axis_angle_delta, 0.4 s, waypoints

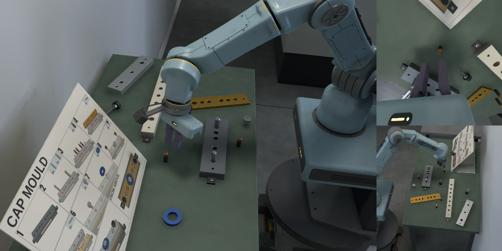R 564 303 74, 11 14 -98, 78 -63 -1, 20. Camera 470 983 724, 6 -75 -66, -99 -12 5

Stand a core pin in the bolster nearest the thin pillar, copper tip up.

position: 1.3 -0.2 -0.7
